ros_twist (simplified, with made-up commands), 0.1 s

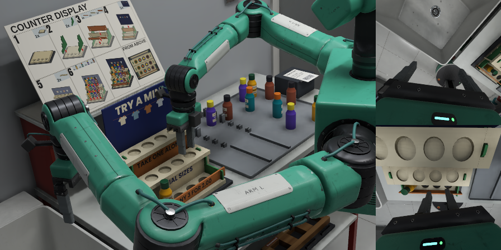R 535 -90 155, 1 2 -100, -24 -97 -3, 35. L 617 344 259, 0 0 -100, 0 -100 0, 110. Base. Camera 35 1181 939, 32 -83 -46, -94 -32 -8

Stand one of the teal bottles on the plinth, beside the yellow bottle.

right_twist: {linear: {x: -0.088, y: -0.264, z: 0.006}, angular: {x: -0.02, y: -0.09, z: 0.46}}
right_gripper: {position: 0.037}
left_twist: {linear: {x: 0.000, y: 0.000, z: 0.000}, angular: {x: 0.00, y: 0.00, z: 0.00}}
left_gripper: {position: 0.110}
cmd_vel: {linear: {x: 0.000, y: 0.000}, angular: {z: 0.00}}
